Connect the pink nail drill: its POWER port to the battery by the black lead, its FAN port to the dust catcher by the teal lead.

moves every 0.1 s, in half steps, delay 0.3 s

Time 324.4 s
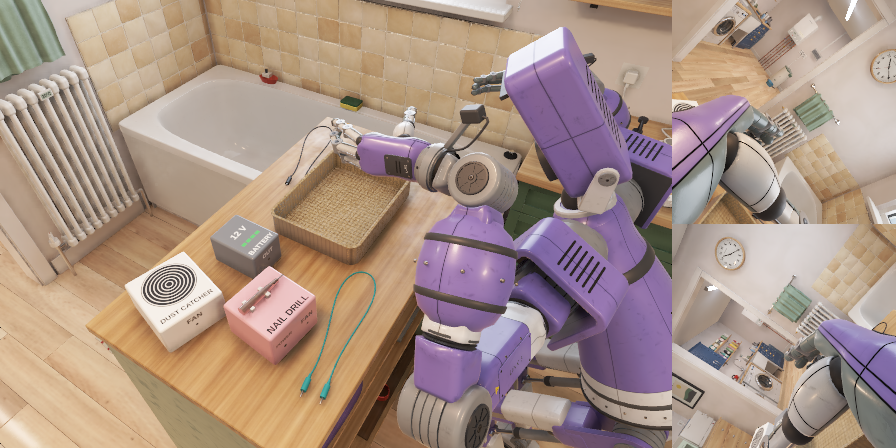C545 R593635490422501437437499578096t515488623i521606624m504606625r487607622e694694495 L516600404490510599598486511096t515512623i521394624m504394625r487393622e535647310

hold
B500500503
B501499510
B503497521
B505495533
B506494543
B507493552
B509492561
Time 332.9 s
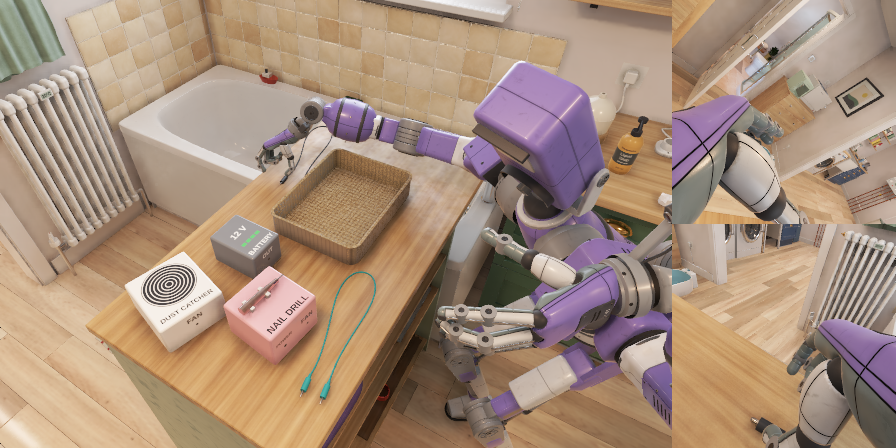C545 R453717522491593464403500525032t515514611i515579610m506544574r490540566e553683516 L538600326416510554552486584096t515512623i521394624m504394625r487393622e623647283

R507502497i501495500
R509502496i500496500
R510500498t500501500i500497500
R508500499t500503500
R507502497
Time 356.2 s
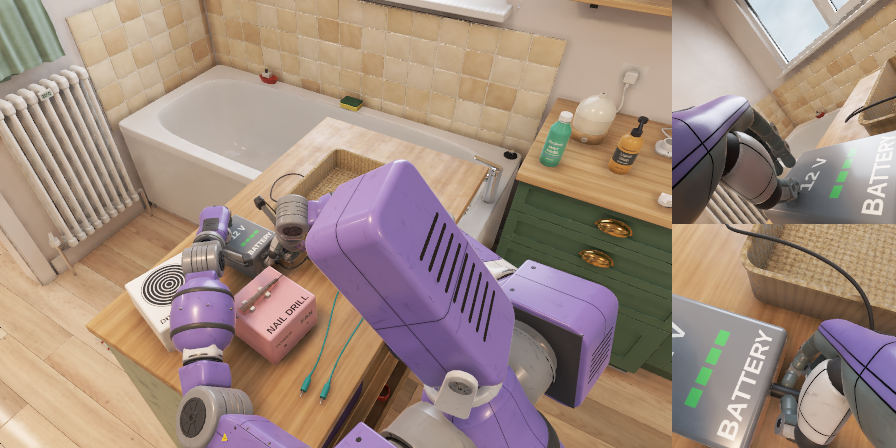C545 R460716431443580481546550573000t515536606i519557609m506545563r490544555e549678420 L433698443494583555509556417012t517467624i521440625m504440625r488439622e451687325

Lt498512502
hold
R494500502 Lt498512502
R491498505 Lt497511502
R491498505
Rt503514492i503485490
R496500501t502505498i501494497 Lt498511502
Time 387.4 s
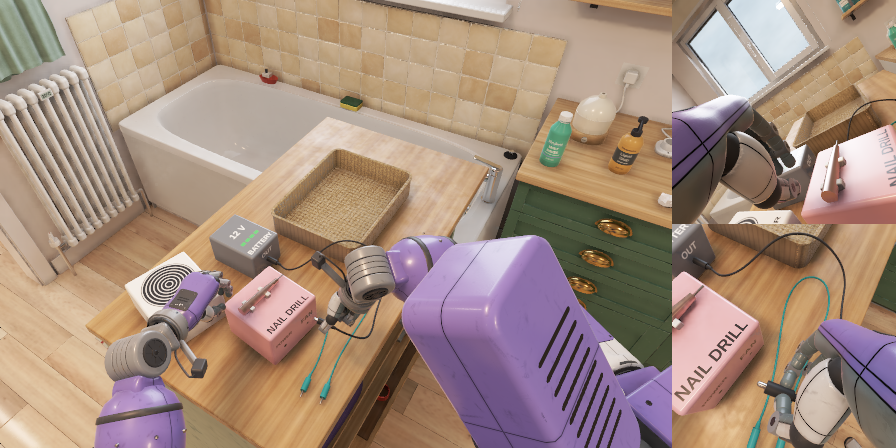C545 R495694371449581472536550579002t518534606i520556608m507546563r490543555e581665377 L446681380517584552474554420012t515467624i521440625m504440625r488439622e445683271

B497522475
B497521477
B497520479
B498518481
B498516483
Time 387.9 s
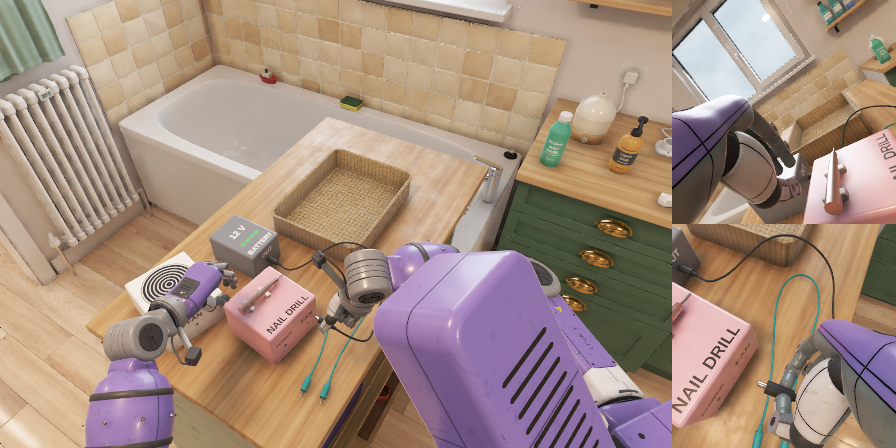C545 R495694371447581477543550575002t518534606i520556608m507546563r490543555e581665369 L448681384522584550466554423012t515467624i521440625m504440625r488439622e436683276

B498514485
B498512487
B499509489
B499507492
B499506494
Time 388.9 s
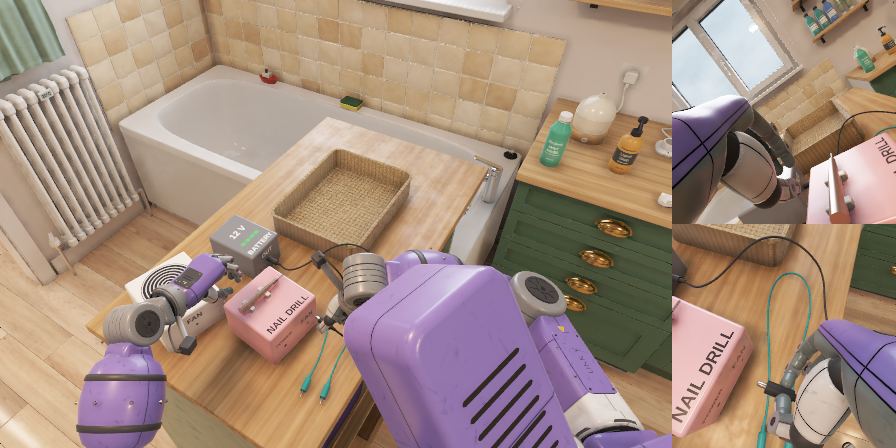C545 R495694371445581481549550571002t518534606i520556608m507546563r490543555e581665362 L449681388526584548460554426012t515467624i521440625m504440625r488439622e429683281

hold
hold
R490516491500502500500 L504514511490500506500
R479536480 L508528521479502512500
R470558471500504500500e477508496 L508534527473504515500
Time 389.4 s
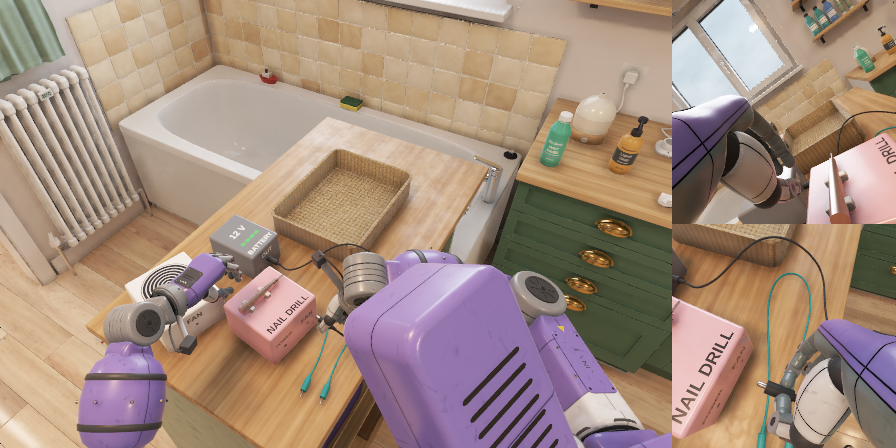C545 R495694371445581481549550571002t518534606i520556608m507546563r490543555e581665362 L449681388526584548460554426012t515467624i521440625m504440625r488439622e429683281

R466570468500506500500e474510495 L508534527473502515500
R465576471500508500500t502509495i501491495e471526492 L509534524476502516500
R468580478t502508496i501492496e468538489 L509532522478502515500
R468558500500504500500i500492496 L504518516487502509500
R467534515500504500500t501509495i500491495 L502506506
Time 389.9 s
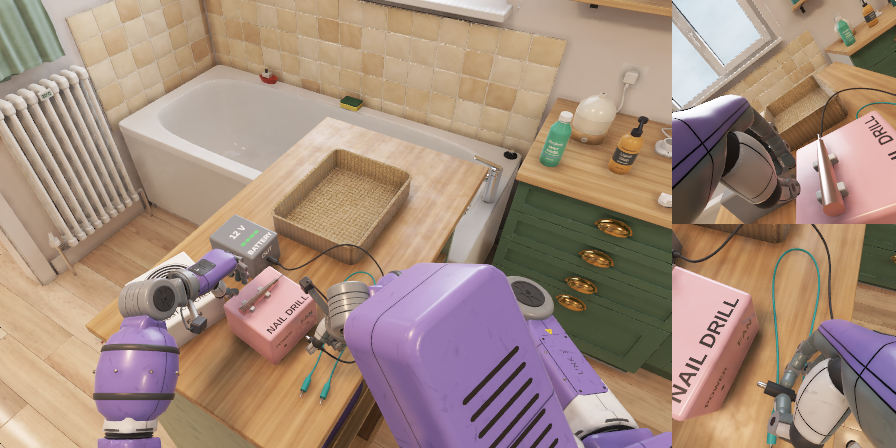C545 R488709364444581483552550569002t519534606i520556608m507546563r490543555e575669360 L450689393516594529454533418012t515467624i521440625m504440625r488439622e433679293

R473514519t501511494i501489494
R482504515t501513493i502488493
R491498510t501508495i502492495
Rt500508496
Rt501508496
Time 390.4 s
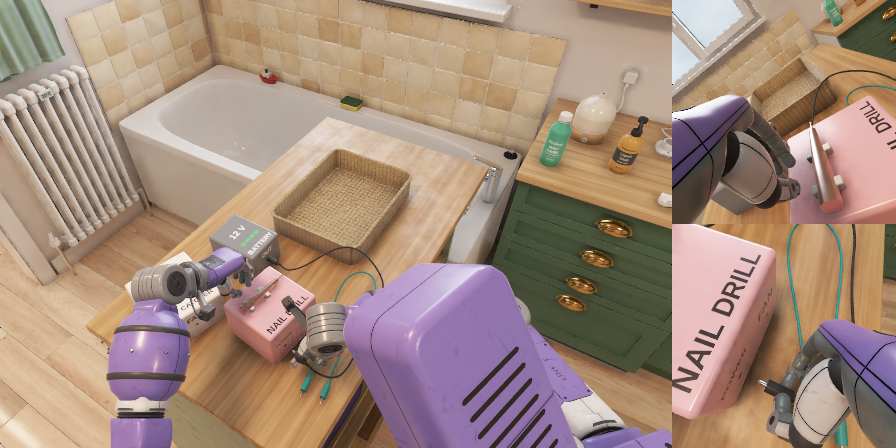C545 R481718367444582485554550568001t519534606i520556608m507546563r490543555e568673358 L451692395513597523452526416012t515467624i521440625m504440625r488439622e435677297

hold
hold
R496502501 L500510500
R490502502 L500520500
R487502505 L500522500
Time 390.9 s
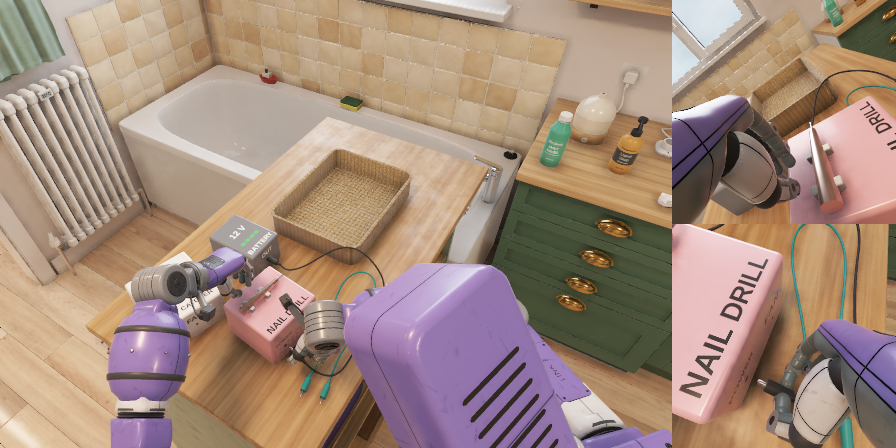C545 R480718367444581485554550568001t520534606i520556608m507546563r490543555e568673358 L451692395513597523452526416012t515467624i521440625m504440625r488439622e435677297

R488500507 L500516500
R490498508 L500516500
R491496510 L501518502
L501520502
R496500506t501509496i501491495
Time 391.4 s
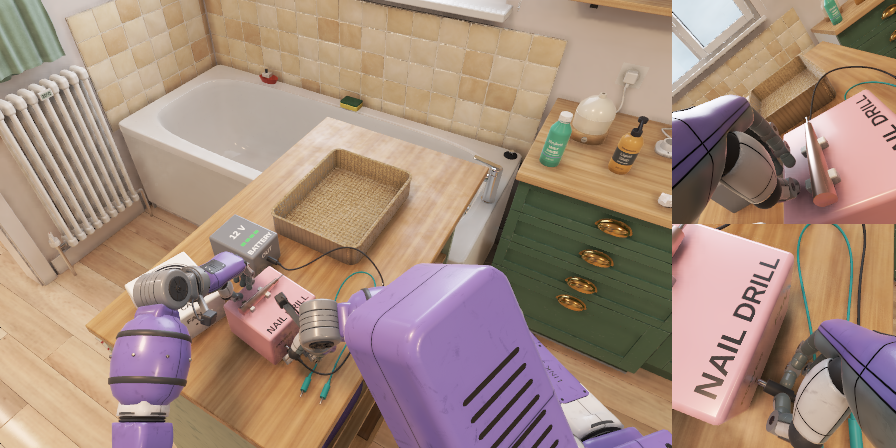C545 R478718368444581485554550568001t520534606i520556608m507546563r490543555e565673357 L451695395513596523452527417011t515466624i521440625m504440625r488439622e435679296

Rt501511494i501489493 L501518504t500502501
Rt501512493i501487492 Lt500503501
Rt502514492i502486490
Rt502516491i501484488 Lt500503501
Rt502518490i502482487 Lt500504501
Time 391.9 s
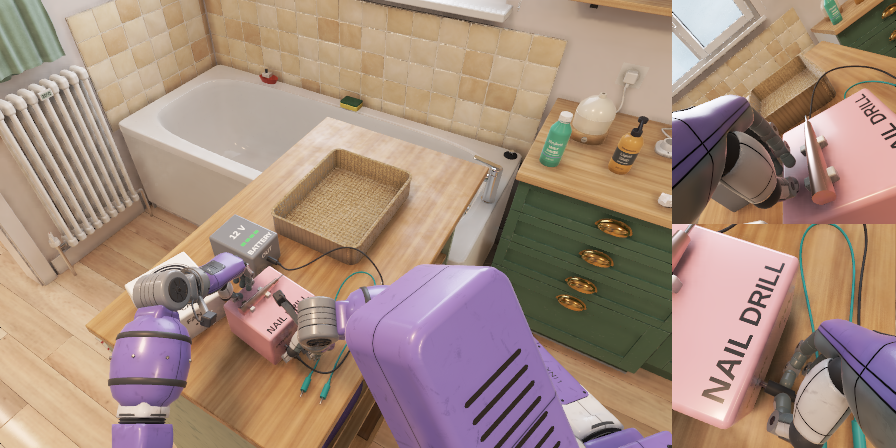C545 R477717369444581485554550568001t519534606i521556608m507546563r490543555e565673357 L451695395513596523452526417010t515465624i521440625m504440625r488439622e435679296

Ri504483489
Lt500504502
R498500505i504483488 Lt500504502
R498498505 Lt500505502
R498496507
R497496508
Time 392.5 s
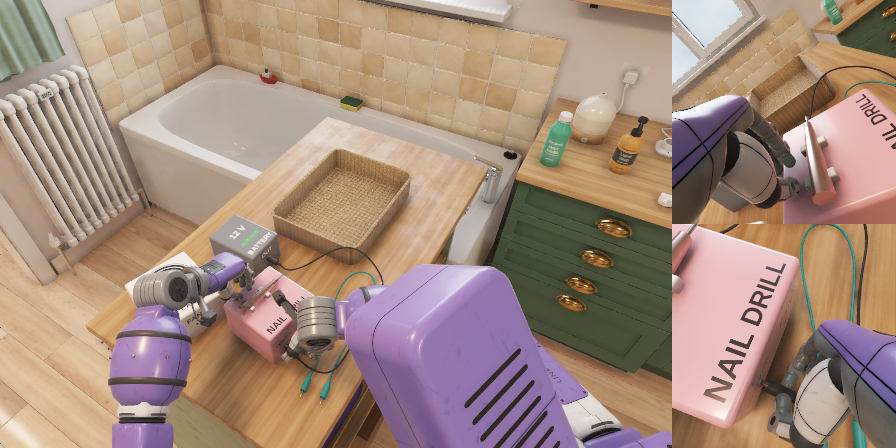C545 R477717369444581485554550568001t519535606i519556608m507546563r490543555e564672357 L451695395513596523452526417010t515465624i521440625m504440625r488439622e435679296

R497496508 Lt500506501
hold
hold
Lt500506501
hold
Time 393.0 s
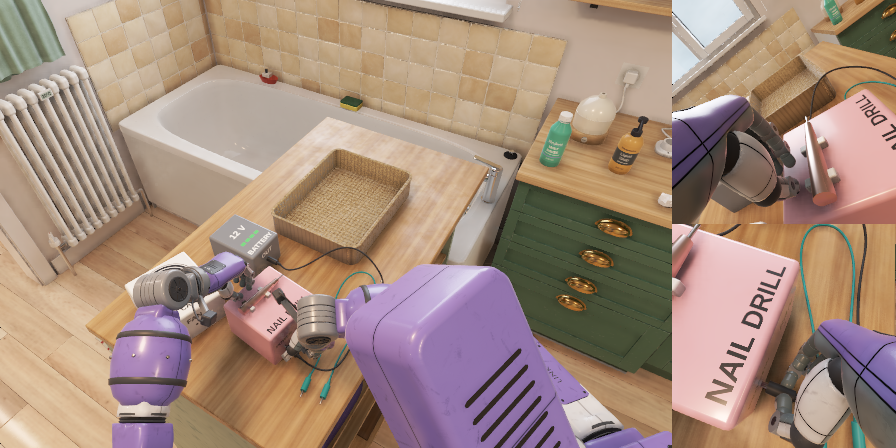C545 R477717369444582484554550568001t518535606i519556608m507546563r490543555e564672357 L451695395513596523452526417011t515466624i521440625m504440625r488439622e435679296

R495496508
R494494511
R490494512 Lt500506502
R488494513 L503520501
R487494516 L504520500497500499500t500507502
R485496517 L504520500
R484496515 L503520501
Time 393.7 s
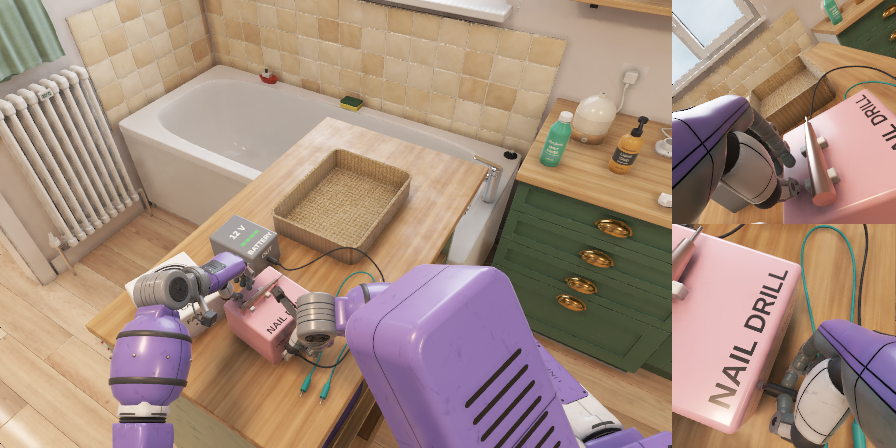C545 R477716370444582484554550568001t517535606i518556608m507546563r490543555e563672357 L451695395513596523452526417011t515466624i521440625m504440625r488439622e435679296

R488496513t504517490 Lt503507501
L502520499t504507501
R493496509
R499498503 L499518503t505508502
R507498495 L496518506t506508502
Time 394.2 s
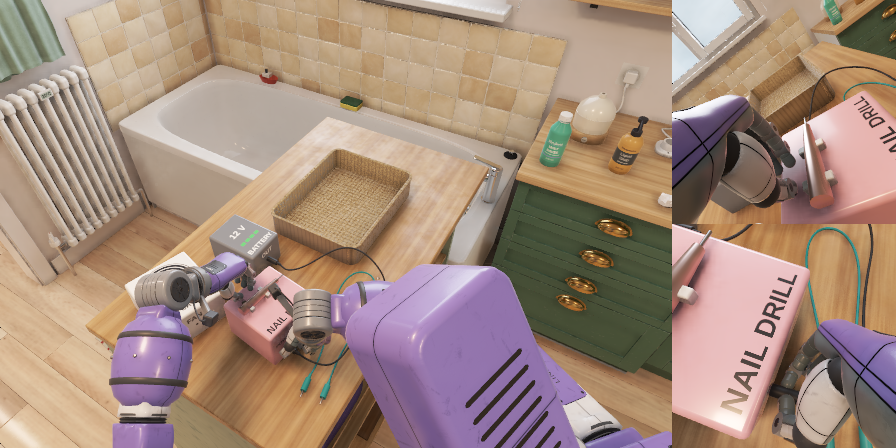C545 R475716371444582484554550567001t515535606i518556609m507546563r490543555e562671356 L451695394513597523452526416011t512466624i521440625m504440625r488439622e435679296

R508500493
Lt504508502
L503518501
Lt502509503
hold
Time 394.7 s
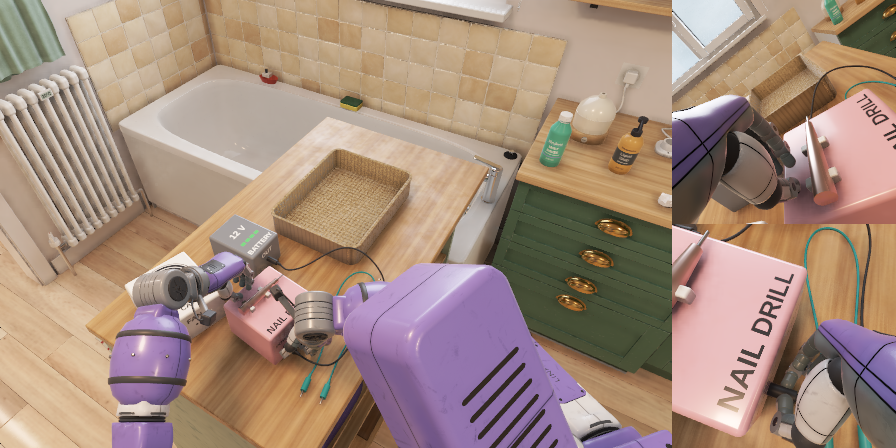C545 R476716371444581485554550568001t517535606i518556609m507546563r490543555e563672357 L450695395513596523452526416011t516466624i521440625m504440625r488439622e435679296

Lt501509503
R503498501
R501498502 Lt500509502
R498498505
R497500508 L504522500
R495498510 L504522499
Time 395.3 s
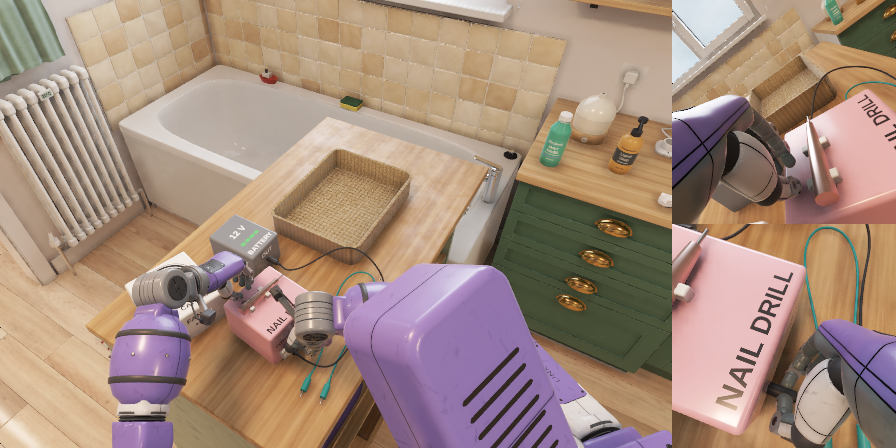C545 R476716371444581485554550568001t517535606i518556609m507546563r490543555e563672356 L450695395513596523452526416011t516466625i521440625m504440625r488439622e435679296

R493492509 L504522499t501509501
R493492509 Lt502510501
R490494508 L504520500
R488496509 L504520499
R487500511
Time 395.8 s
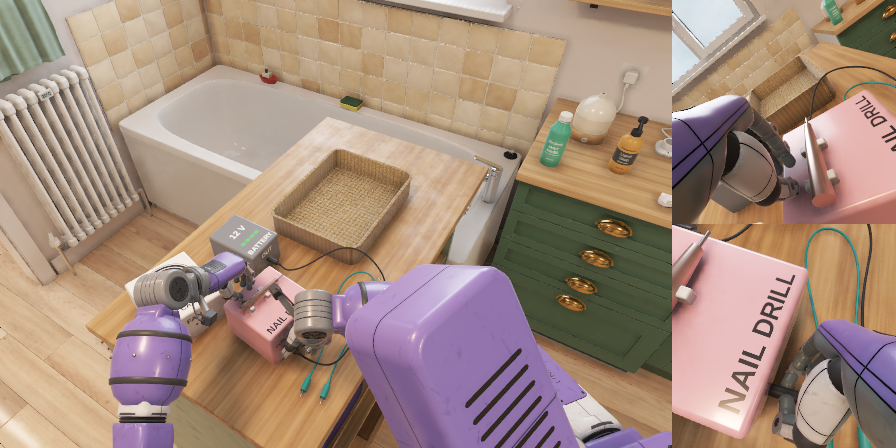C545 R476716371445582484554550568001t515535606i518557609m507546563r490543555e562672356 L451695395513596523452526416011t514466624i521440625m504440625r488439622e435679296

R487498511 L502520499t505509502
R492494512
R498494505e503488503 L499520503t506510503
R504496499 L495520504t507510503
R505498496
